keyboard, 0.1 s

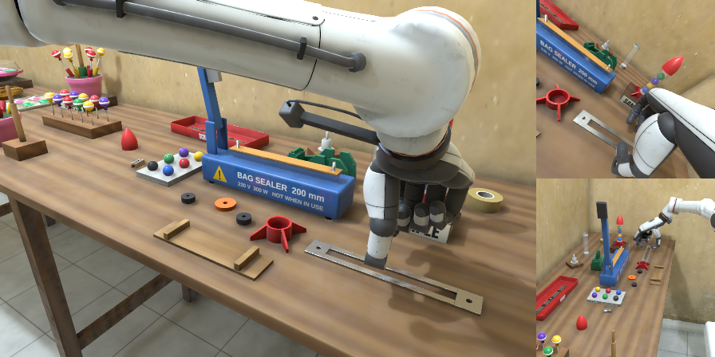R 165 303 425, 0 100 1, 53 -1 85, 26, tips 24 33 155, 23 100 157, 9 62 105, -14 57 93, -31 56 85. Base. Camera 344, 0 42 91, 100 0 0

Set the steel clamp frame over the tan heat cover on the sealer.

> f4
